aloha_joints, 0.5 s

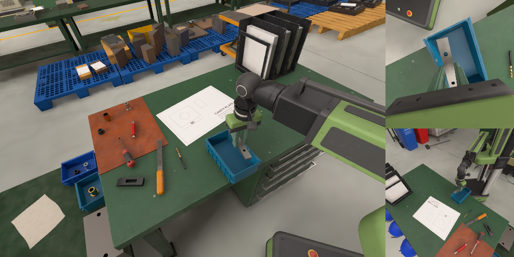R joints -60 71 0 -90 26, 347 512 109, 0 0 -100, -56 83 0, 25. Torso joints 665. Camera -117 510 678, 63 26 -73, 29 -95 -8
[-1.046, 0.071, -0.003, -1.570, 0.454, 0.22, 0.665]

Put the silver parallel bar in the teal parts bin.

[-1.057, 0.070, 0.000, -1.572, 0.431, 0.00, 0.665]
